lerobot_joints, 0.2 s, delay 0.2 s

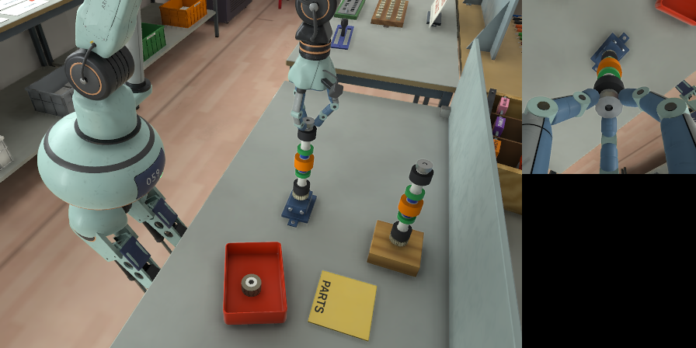R joints -2 14 94 0 63 169, 477 16 268, 1 1 -100, -98 -21 -1, 25, tips 0 -20 146, 17 10 147, -18 10 147. Torso joints 267. Base. Camera 621 -718 745, -25 72 -65, 94 33 1
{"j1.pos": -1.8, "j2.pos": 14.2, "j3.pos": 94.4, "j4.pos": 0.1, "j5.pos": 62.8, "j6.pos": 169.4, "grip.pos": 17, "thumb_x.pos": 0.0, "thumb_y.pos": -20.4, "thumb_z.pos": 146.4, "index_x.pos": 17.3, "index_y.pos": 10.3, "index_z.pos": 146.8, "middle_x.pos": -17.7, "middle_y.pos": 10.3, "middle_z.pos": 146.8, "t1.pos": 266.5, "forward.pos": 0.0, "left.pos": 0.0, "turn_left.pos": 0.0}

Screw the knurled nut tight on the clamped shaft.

{"j1.pos": -1.9, "j2.pos": 14.1, "j3.pos": 94.4, "j4.pos": -0.1, "j5.pos": 62.8, "j6.pos": 170.3, "grip.pos": 24, "thumb_x.pos": 0.0, "thumb_y.pos": -25.7, "thumb_z.pos": 146.6, "index_x.pos": 20.9, "index_y.pos": 12.8, "index_z.pos": 146.8, "middle_x.pos": -21.2, "middle_y.pos": 11.8, "middle_z.pos": 146.8, "t1.pos": 266.5, "forward.pos": 0.0, "left.pos": 0.0, "turn_left.pos": 0.0}
